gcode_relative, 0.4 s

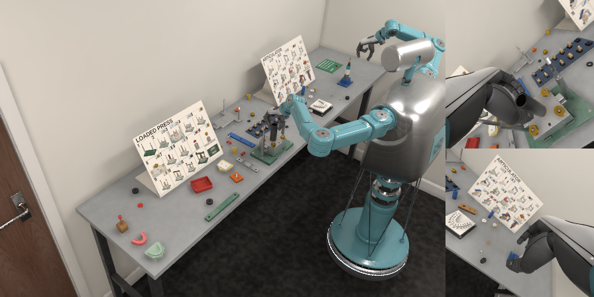R 429 -350 297, 1 -1 -100, 100 0 1, 25, tips 15 19 124, 15 74 126, 7 43 74. L 517 347 164, 2 -2 -100, -100 -1 -2, 43, tips 15 -18 125, 24 -76 125, 7 -76 125. Base. Camera -380 1729 1388, 51 -57 -64, -74 -67 0

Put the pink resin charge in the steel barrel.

T1 G91 G1 X0.0 Y0.0 Z0.0 A0.0 B0.0 C0.0 S24.4
T2 G91 G1 X-0.2 Y-1.4 Z17.8 A0.0 B0.0 C0.0 S40.3
T2 M100 (thumb) -0.1 -2.3 0.0
T2 M100 (index) 0.0 2.1 0.0
T2 M100 (middle) 0.0 1.8 0.0
